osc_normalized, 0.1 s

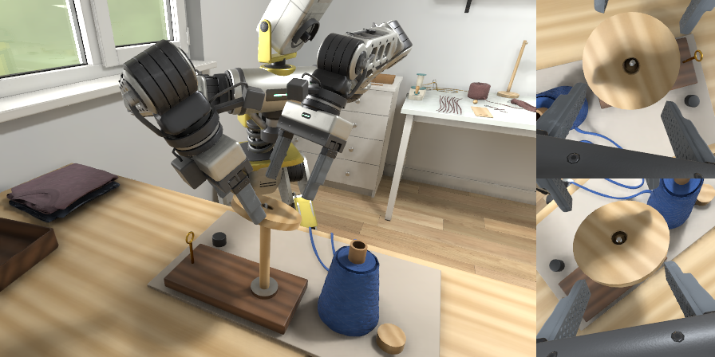R 556 -247 238, -15 42 -89, 94 33 0, 80. L 523 -152 239, 15 -42 -89, -94 -34 0, 80. Base. Camera 974 -346 495, -84 29 -46, 32 95 2

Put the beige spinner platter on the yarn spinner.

[-0.001, 0.002, -0.002, 0.006, 0.003, -0.001, -0.45, 0.000, 0.000, 0.000, 0.000, 0.000, 0.000, -0.46, 0.000, 0.000, 0.000]
